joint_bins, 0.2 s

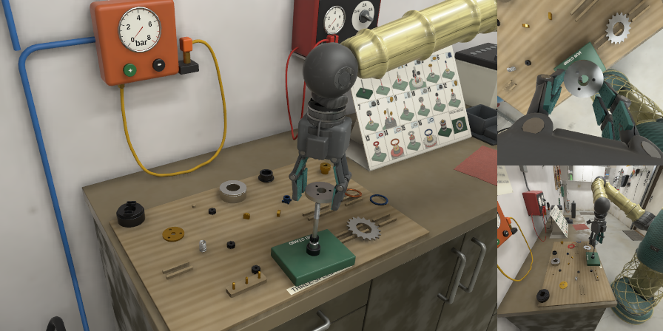R joints 136 48 54 123 -64 -77 138, 591 -191 180, -1 0 -100, -97 -24 1, 61. Torso joints 590. Camera 251 449 654, 53 -68 -51, -78 -62 1

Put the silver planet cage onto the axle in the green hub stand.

124 126 130 130 126 131 130 116 128
